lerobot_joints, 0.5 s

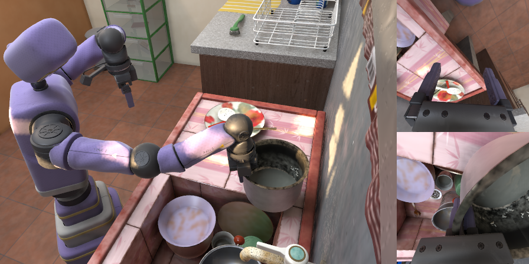R joints 90 42 -49 41 57 -102 104, 479 -369 97, 8 -4 -100, 92 -38 9, 3. L joints 116 11 -68 104 114 -109 100, 276 -25 219, 0 0 -100, 0 100 0, 68. Torso joints 256. Camera 207 -798 721, 26 70 -67, 91 -41 -8
{"right_j1.pos": 90.2, "right_j2.pos": 42.1, "right_j3.pos": -49.3, "right_j4.pos": 41.4, "right_j5.pos": 56.9, "right_j6.pos": -101.9, "right_j7.pos": 103.9, "right_grip.pos": 5, "left_j1.pos": 115.8, "left_j2.pos": 10.9, "left_j3.pos": -68.0, "left_j4.pos": 103.7, "left_j5.pos": 113.6, "left_j6.pos": -109.3, "left_j7.pos": 100.2, "left_grip.pos": 100, "t1.pos": 256.4}

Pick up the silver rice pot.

{"right_j1.pos": 92.1, "right_j2.pos": 43.3, "right_j3.pos": -48.5, "right_j4.pos": 44.8, "right_j5.pos": 57.9, "right_j6.pos": -108.7, "right_j7.pos": 105.7, "right_grip.pos": 0, "left_j1.pos": 115.7, "left_j2.pos": 10.9, "left_j3.pos": -68.1, "left_j4.pos": 103.6, "left_j5.pos": 113.5, "left_j6.pos": -109.2, "left_j7.pos": 100.1, "left_grip.pos": 100, "t1.pos": 256.5}
